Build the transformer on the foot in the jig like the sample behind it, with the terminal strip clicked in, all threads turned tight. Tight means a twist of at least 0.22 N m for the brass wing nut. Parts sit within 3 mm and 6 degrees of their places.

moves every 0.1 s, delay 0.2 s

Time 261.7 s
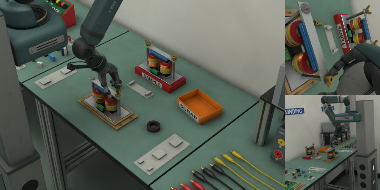C538 R474749570534588467533522592026t515520624i515578626m506543574e488618583

R501500498493483489500i499499500
R500500499498495497500i500497500
Ri500496500
R500500500500500500500
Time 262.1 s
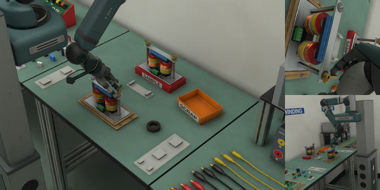C538 R475749570558576471508530595027t515519624i514579626m506543574e488625585

R500501502500499500500t500509501i501489500
R501504506500498500500t500511500i501487499
R501505507500498500500t500511500i501486499
R500503505t500501499i500495499
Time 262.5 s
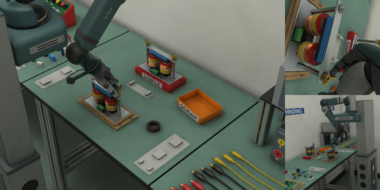C538 R475749571559576472507530595017t515525625i515571626m506543574e487625587

Rt500504499i500494499m500500499
R500500500500500500500t501510497i501492497m500500497
R500500500t501512497i501490497
Rt502513497i502490497m500500497
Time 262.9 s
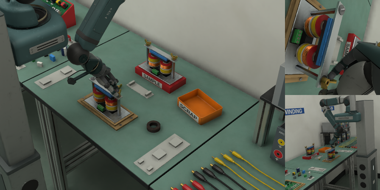C538 R475750572559576472505530595011t515527624i515563625m507543573e486625588

R500499500502504503500m500500497
R502498500504513509500m500500497
R502498500507520513500m500500497
R502499500508522512500t503511497i501490497m500500497
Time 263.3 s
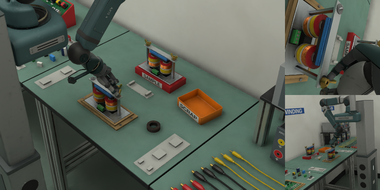C538 R476750572552580470512528595007t514530624i516562624m507543569e486622587

R502499500509522511500
R502499500509523509500m500500497
R502499499510523508500
R501499499510522506500
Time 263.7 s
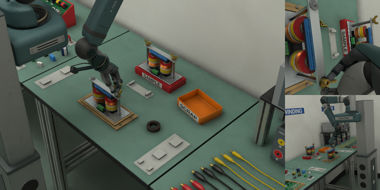C538 R476750573528590468538521590006t513531623i516561624m507543566e488616584

R501499499510521505500t505510498m500501498
R501499498510521505500t504510497
R501499498510520504500
R501500498511520503500
